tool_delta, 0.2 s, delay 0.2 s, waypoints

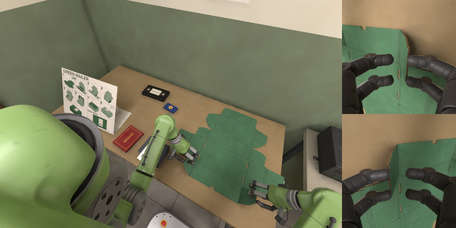R 355 721 148, -44 86 27, -74 -51 44, 21, tips 18 -20 127, 18 17 129, -18 17 129, -18 -20 128. L 89 721 306, 44 86 -26, -74 51 44, 18, tips 18 18 127, 18 -15 129, -18 -15 129, -18 19 126. Base. Camera 781, 0 77 64, 100 0 0

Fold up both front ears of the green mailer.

R501547515497501500501t500500502i500502501m500502501r500499503 L501453515503501500505t500501503i500497501m500497501r500500503 B500500500
